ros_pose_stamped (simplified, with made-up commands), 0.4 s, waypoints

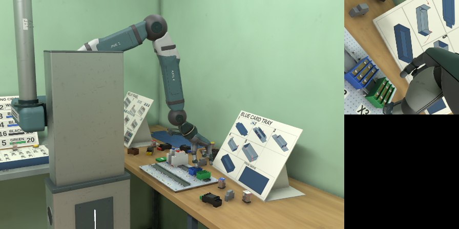R -101 -495 79, -25 0 -97, 0 -100 0, 40, tips 14 9 124, 15 84 126, 6 44 68. Base. Camera -1226 362 556, 84 -52 -19, -52 -85 2
pose: {position: {x: -0.1007, y: -0.4950, z: 0.0792}, orientation: {x: 0.992, y: 0.002, z: -0.126, w: 0.000}}
gripper: {position: 0.0396}
thumb: {thumb_x: 0.0144, thumb_y: 0.0093, thumb_z: 0.1244}
index: {index_x: 0.0148, index_y: 0.0836, index_z: 0.1256}
middle: {middle_x: 0.0061, middle_y: 0.0442, middle_z: 0.0682}
base: {forward: 0.0000, left: 0.0000, turn_left: 0.000}

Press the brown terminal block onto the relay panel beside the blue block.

pose: {position: {x: -0.0996, y: -0.4945, z: 0.0819}, orientation: {x: 0.992, y: 0.002, z: -0.126, w: -0.001}}
gripper: {position: 0.0348}
thumb: {thumb_x: 0.0150, thumb_y: 0.0144, thumb_z: 0.1244}
index: {index_x: 0.0148, index_y: 0.0798, index_z: 0.1255}
middle: {middle_x: 0.0061, middle_y: 0.0437, middle_z: 0.0745}
